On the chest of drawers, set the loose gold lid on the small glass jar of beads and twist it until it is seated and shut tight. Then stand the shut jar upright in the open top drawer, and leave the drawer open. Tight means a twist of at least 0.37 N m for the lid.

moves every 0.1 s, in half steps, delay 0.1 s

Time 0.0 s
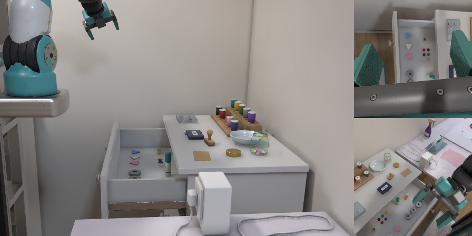C513 R429501613514567573591462518094e410431509

hold
R506504498498496494500
R519508495496490485500
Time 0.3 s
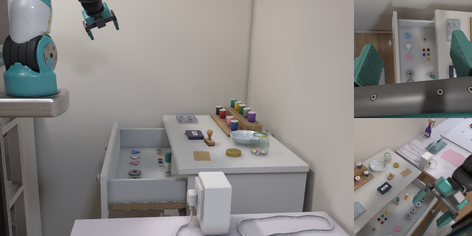C513 R429502613514567573591462518094e410431509

R541518491492480466500
R565528486487466447500
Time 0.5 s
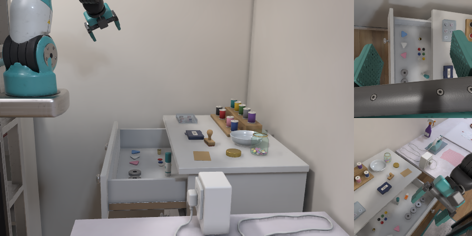C513 R432503612515567573586455524094e410431509

R586540477478454431500
R604548471471446419500
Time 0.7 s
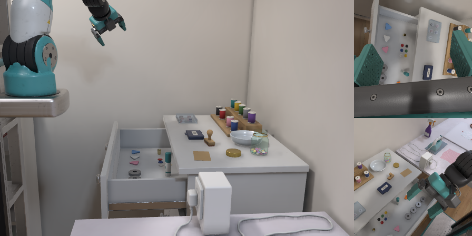C513 R439506610520568571570439538094e411432510

R609548468466442415500
R609550465461442416500
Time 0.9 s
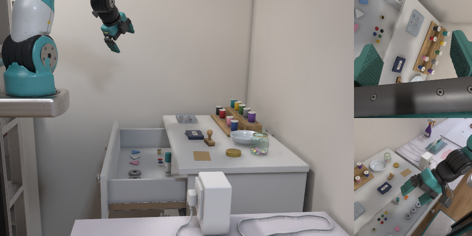C513 R451512607526569568539428557094e414433512

R611550461455438418500
R610548459452440421500
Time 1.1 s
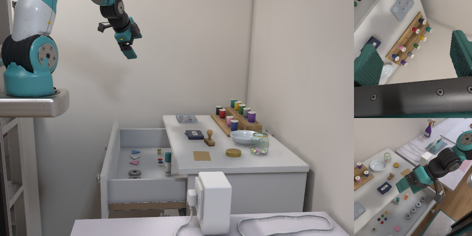C513 R463517603533569564503432573094e418434515

R610548456449438423500
R606550454444438427496
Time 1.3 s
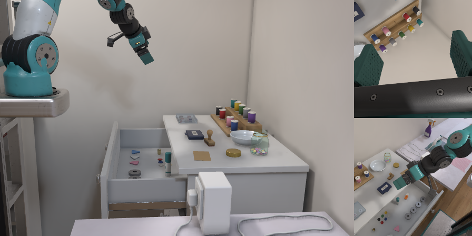C513 R475522598540570559467451581094e423436518

R606548452442438434500
R604546451439438436497
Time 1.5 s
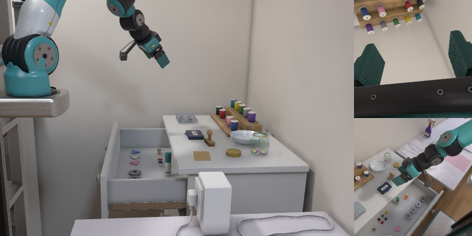C513 R486528593545571554440480577090e428438520

R604548446435438439500
R603548444432436441500
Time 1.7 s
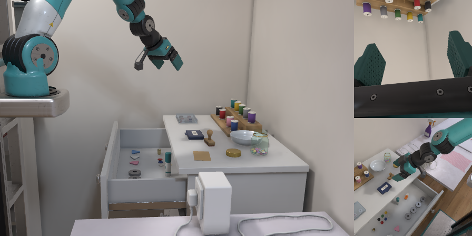C513 R498533588550572548422512562087e434441522

R602548442432436447500
R601548441430436451496
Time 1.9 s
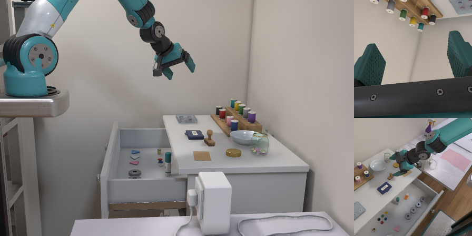C513 R509538581554573542416542536087e441444523

R600548436425436454500
R596546434423436458500
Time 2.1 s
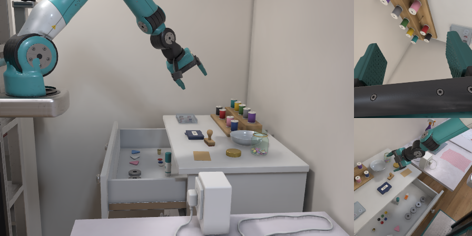C513 R520543575558573536421561502083e448448524

R593548434422434464500
R591552431419432466500
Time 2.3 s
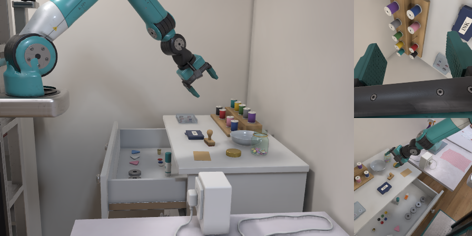C513 R530548568561574529434567466083e454453524

R586560432419432469500
R579568432418432475500
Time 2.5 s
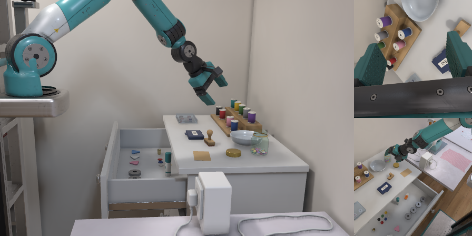C513 R540554560563575522455558432083e461458523

R565572437423438481500
R550572447428442485500
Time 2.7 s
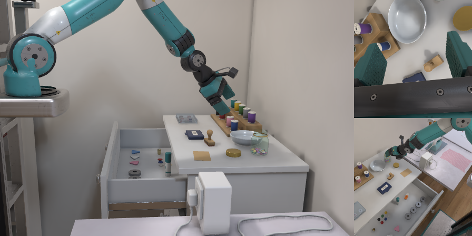C513 R548562553565575515478537410083e467465523

R534560462443454491500
R517540477464470495500
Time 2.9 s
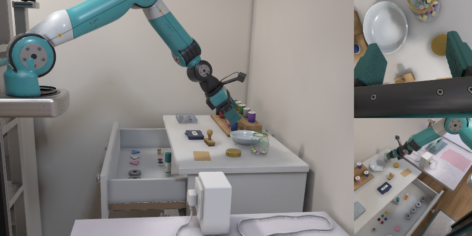C513 R553570547566575509499513401083e472472523

R507520490480484497500
R502508496
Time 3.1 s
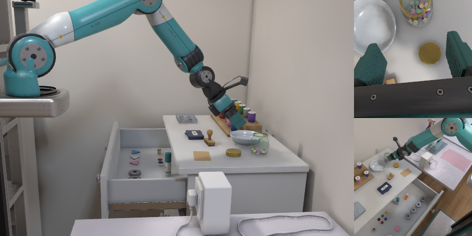C513 R554573545566575507508502400083e475476523

hold
hold
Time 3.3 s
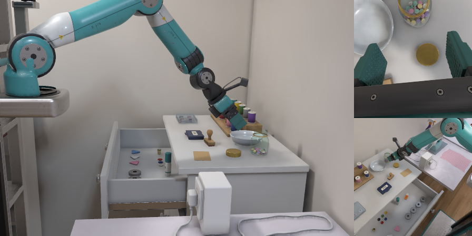C513 R555574545566575506509500400083e475477523

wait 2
R499508498500500500489
R498522494
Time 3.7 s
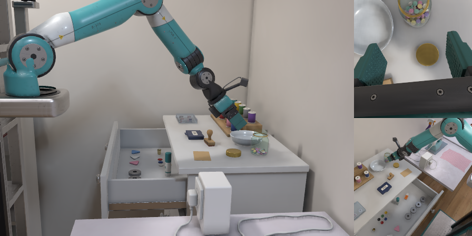C513 R554574545566575506509500400083e475477523

R499544486
R498562481500502500500
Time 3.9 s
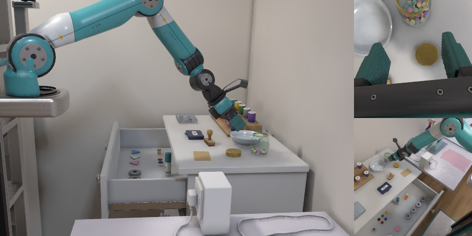C513 R554576544566575506509500400072e476478523

R499572483
R497570487
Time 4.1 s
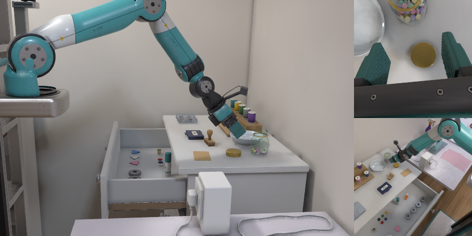C513 R554583542566575506508500400072e478483523

R498556491
R499540498
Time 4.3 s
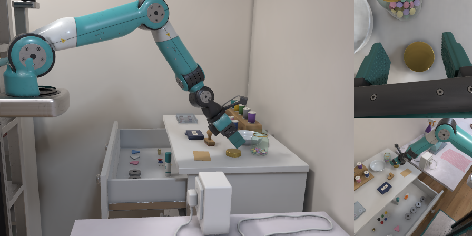C513 R554590541566575505508500400072e480488523

R500522500
R498512501
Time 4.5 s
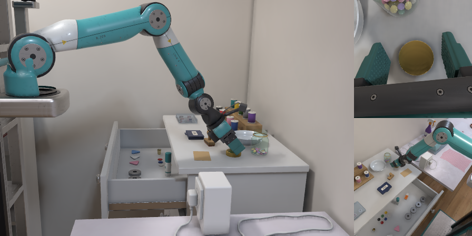C513 R554595540566575506508500400072e482492523

R500502500
hold
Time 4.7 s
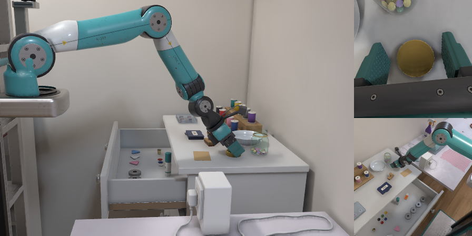C513 R554596540566575505508500400072e482493524

R500500500498500501460
R500500500498500501460
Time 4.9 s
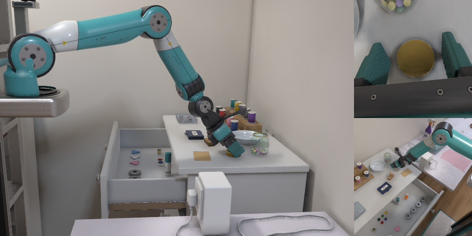C513 R554596540566575506508500400072e482493524

R500500500500500500460
R499500498500500500460
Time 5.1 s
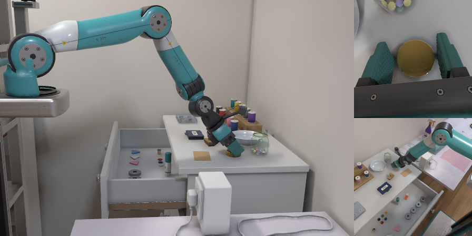C513 R554596540566575505508500400050e482493524

R500500500500500500490
R500500500500500500490
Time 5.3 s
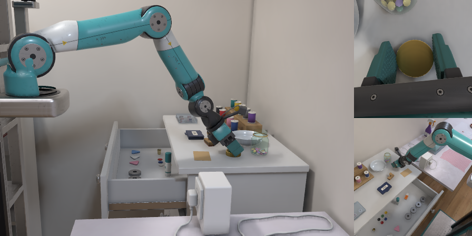C513 R554596540566575505508500400050e482493524

R500500500500500500490
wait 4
R500490500
R501478502
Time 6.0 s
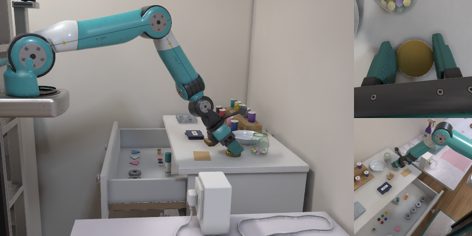C513 R554596540566575505508500400050e482493524

R510458503
R519444505
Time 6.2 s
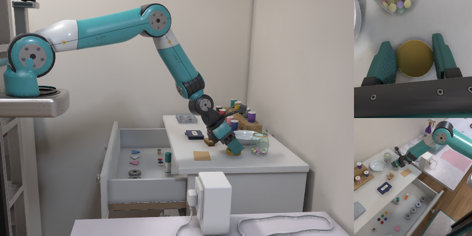C513 R554594540566575505508500400050e481491524

R530430507500504500500
R541426511500506500500
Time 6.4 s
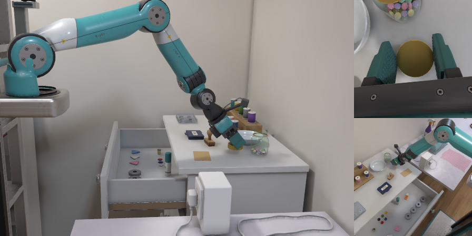C513 R556588541566575505508500400050e480488523

R555428516500508500500
R562444515500508500500
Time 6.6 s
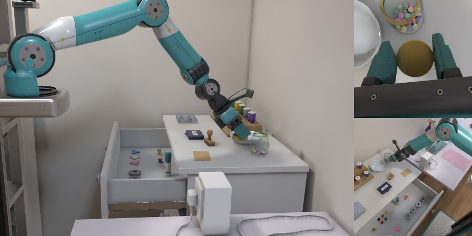C513 R560580542566575504506500400050e479484522

R566466517500508500500
R561484517502506499500
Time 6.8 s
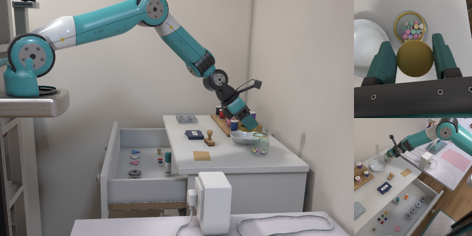C513 R567574544566576502503500400050e480485522

R545496513502504499500
R528498507
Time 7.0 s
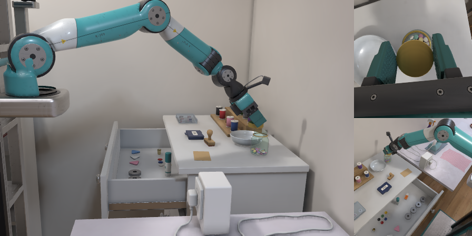C513 R574572546565576500500500400050e481490523

R514502505
hold
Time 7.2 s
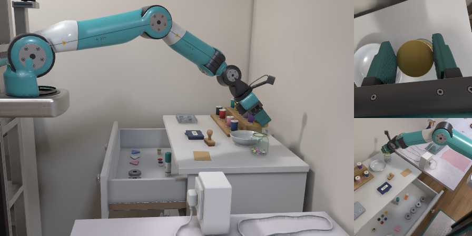C513 R577572546566575500499500400050e482494523

R500500500
hold
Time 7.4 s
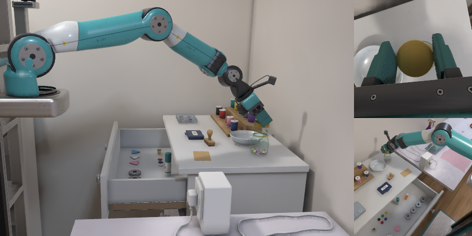C513 R578572547566575500499500400050e483495523

R502498499
R510500503
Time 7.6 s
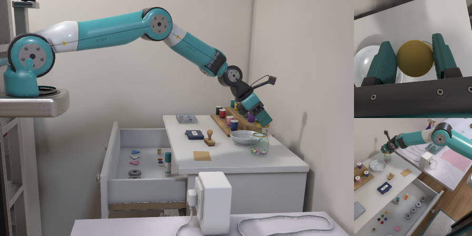C513 R578572546566575500499501400050e483495523

R519500505500502500500
R537500509
